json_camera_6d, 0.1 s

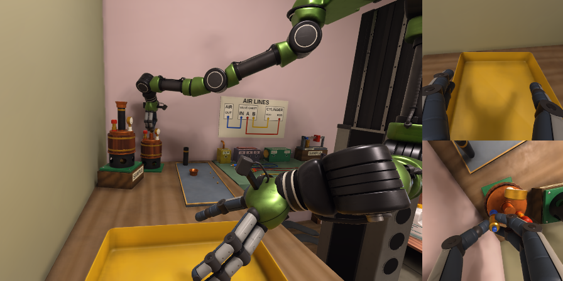R -316 -67 1098, -6 98 17, -13 16 -98, 5, tips 0 -11 144, 12 12 146, -12 8 145. L -10 156 326, -85 53 1, -9 -15 98, 126, tips 0 75 145, 12 -74 147, -12 -74 147. Base. Camera 361, 6 -98 -18
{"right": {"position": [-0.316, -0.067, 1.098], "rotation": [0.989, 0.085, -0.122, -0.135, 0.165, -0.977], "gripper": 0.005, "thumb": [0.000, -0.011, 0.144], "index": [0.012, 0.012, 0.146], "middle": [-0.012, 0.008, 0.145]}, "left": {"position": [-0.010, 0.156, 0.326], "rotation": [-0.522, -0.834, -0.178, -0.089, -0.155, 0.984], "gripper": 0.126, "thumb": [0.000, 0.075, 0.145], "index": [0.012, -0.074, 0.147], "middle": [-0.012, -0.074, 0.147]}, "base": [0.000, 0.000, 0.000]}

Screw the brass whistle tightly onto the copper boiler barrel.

{"right": {"position": [-0.316, -0.064, 1.098], "rotation": [0.989, 0.083, -0.119, -0.132, 0.165, -0.977], "gripper": 0.000, "thumb": [0.000, 0.003, 0.138], "index": [0.012, -0.002, 0.141], "middle": [-0.012, -0.001, 0.142]}, "left": {"position": [-0.011, 0.156, 0.326], "rotation": [-0.523, -0.833, -0.179, -0.089, -0.155, 0.984], "gripper": 0.126, "thumb": [0.000, 0.075, 0.145], "index": [0.012, -0.074, 0.147], "middle": [-0.012, -0.074, 0.147]}, "base": [0.000, 0.000, 0.000]}
